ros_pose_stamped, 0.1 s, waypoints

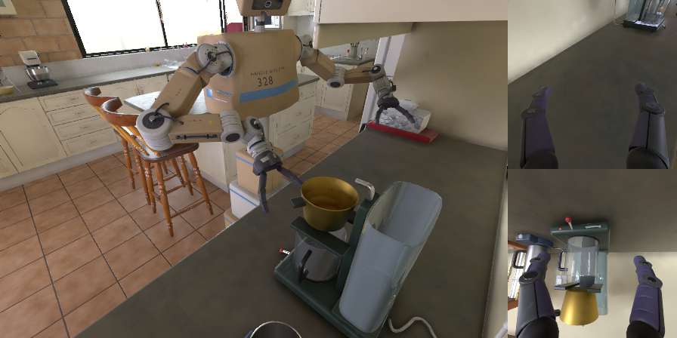R 427 -339 129, 76 -16 -62, 20 98 0, 126, tips 0 -74 146, 0 74 147. L 480 366 169, 59 -67 -45, -76 -65 -4, 126, tips 0 75 146, 0 -74 147. Camera 734 -768 562, -60 59 -54, 71 70 -3
right_pose: {position: {x: 0.4273, y: -0.3394, z: 0.1286}, orientation: {x: 0.093, y: 0.897, z: -0.045, w: 0.431}}
right_gripper: {position: 0.1261}
right_thumb: {thumb_x: 0.0000, thumb_y: -0.0741, thumb_z: 0.1459}
right_index: {index_x: 0.0000, index_y: 0.0742, index_z: 0.1468}
left_pose: {position: {x: 0.4801, y: 0.3656, z: 0.1692}, orientation: {x: 0.769, y: -0.368, z: 0.482, w: 0.204}}
left_gripper: {position: 0.1261}
left_thumb: {thumb_x: 0.0000, thumb_y: 0.0746, thumb_z: 0.1460}
left_index: {index_x: 0.0000, index_y: -0.0741, index_z: 0.1465}

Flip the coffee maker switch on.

right_pose: {position: {x: 0.4241, y: -0.3413, z: 0.1324}, orientation: {x: 0.093, y: 0.894, z: -0.045, w: 0.435}}
right_gripper: {position: 0.1259}
right_thumb: {thumb_x: 0.0000, thumb_y: -0.0748, thumb_z: 0.1464}
right_index: {index_x: 0.0000, index_y: 0.0749, index_z: 0.1461}
left_pose: {position: {x: 0.4809, y: 0.3656, z: 0.1687}, orientation: {x: 0.769, y: -0.368, z: 0.482, w: 0.204}}
